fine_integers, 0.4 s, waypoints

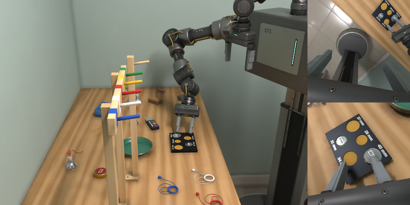R 425 -214 33, 44 47 -76, 70 -71 -4, 49. L 316 -23 394, 0 0 -100, 0 -100 0, 110. Base. Camera 1155 878 769, -42 -81 -41, -88 47 -2
42461,-21387,3303,-25087,-10017,-8980,4936,31582,-2271,39402,-31412,2,4,11000,0,0,0

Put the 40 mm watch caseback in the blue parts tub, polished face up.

42447,-21416,2460,-25085,-10017,-8979,4935,31574,-2244,39401,-31417,9,4,11000,-12,0,-1
